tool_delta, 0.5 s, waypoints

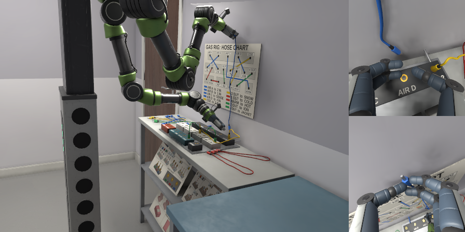R 310 -74 1453, 84 47 27, 16 27 -95, 0, tips 0 -8 129, 12 13 132, -12 2 129. L 285 419 1415, 74 67 6, 8 0 -100, 16, tips 0 17 129, 12 -16 131, -12 -16 130. Base. Camera 1334, 1 24 97, 100 -3 0

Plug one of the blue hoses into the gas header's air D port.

R504499498500500500501t500504499i500490494m500500500 L500500500500500500499t500500500i500499500m500500500 B500500500
